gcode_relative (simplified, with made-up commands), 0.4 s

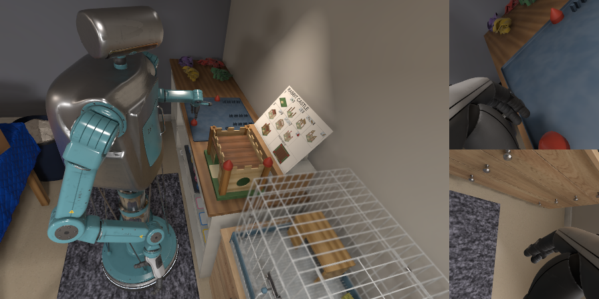R 156 -361 732, -53 -18 -83, 74 -57 -35, 96, tips 15 -12 123, 21 106 124, 4 106 125. L 232 624 880, 0 -1 -100, 26 -96 1, 56, tips 15 -11 124, 22 -82 125, 4 -82 125. Base. Camera 320 -733 1774, 9 75 -65, 99 1 15

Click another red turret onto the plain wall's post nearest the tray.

T2 G91 G1 X1.2 Y-1.4 Z-23.6 A0.0 B0.0 C0.0 S55.9
